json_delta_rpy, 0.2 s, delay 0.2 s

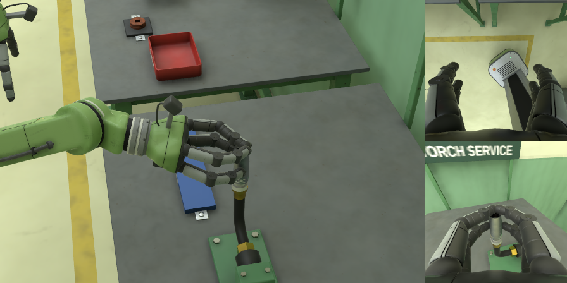R 466 -603 229, 60 -77 -21, -79 -61 0, 0, tips 18 -6 146, 18 5 145, -18 17 146, -18 -19 146. L 381 -74 186, 1 -3 -100, -64 -77 1, 126, tips 18 74 147, 18 -74 147, -18 -74 147, -18 74 147. Base. Camera -165 -1101 979, 56 49 -67, 66 -75 0

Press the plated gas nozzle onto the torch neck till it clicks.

{"right": {"position": {"x": 0.0, "y": -0.2, "z": 10.2}}, "left": {"position": {"x": 0.3, "y": -0.2, "z": -0.2}}}
